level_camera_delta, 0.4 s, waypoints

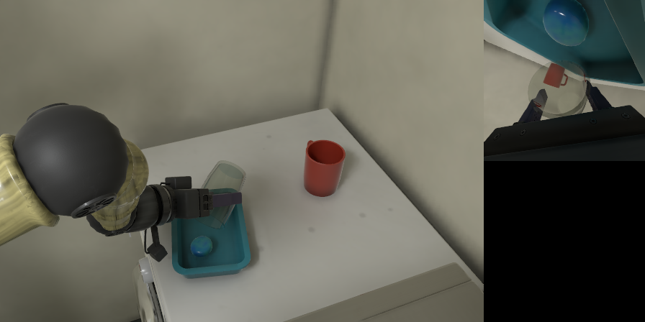R -36 629 603, 73 43 53, -68 52 52, 70. Camera 719, 0 66 75, 100 0 0

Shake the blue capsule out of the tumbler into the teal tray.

R498497496517495503490
